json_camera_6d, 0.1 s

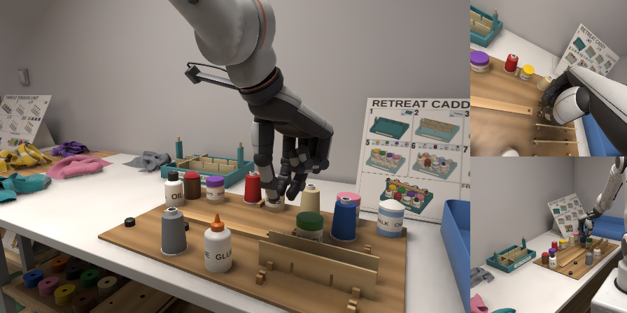R 82 61 537, 0 97 24, 74 -16 66, 14, tips 21 49 176, 34 84 178, 9 84 178, -14 57 94, -30 55 85. Base. Camera 298, -1 -97 -23
{"arm": {"position": [0.082, 0.061, 0.537], "rotation": [-0.676, -0.180, 0.714, 0.736, -0.164, 0.656], "gripper": 0.014, "thumb": [0.021, 0.049, 0.176], "index": [0.034, 0.084, 0.178], "middle": [0.009, 0.084, 0.178], "ring": [-0.014, 0.057, 0.094], "little": [-0.030, 0.055, 0.085]}, "base": [0.000, 0.000, 0.000]}

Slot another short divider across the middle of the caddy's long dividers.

{"arm": {"position": [0.108, 0.071, 0.494], "rotation": [-0.769, -0.155, 0.621, 0.640, -0.211, 0.739], "gripper": 0.014, "thumb": [0.021, 0.050, 0.176], "index": [0.034, 0.084, 0.178], "middle": [0.009, 0.084, 0.178], "ring": [-0.014, 0.057, 0.094], "little": [-0.030, 0.056, 0.084]}, "base": [0.000, 0.000, 0.000]}
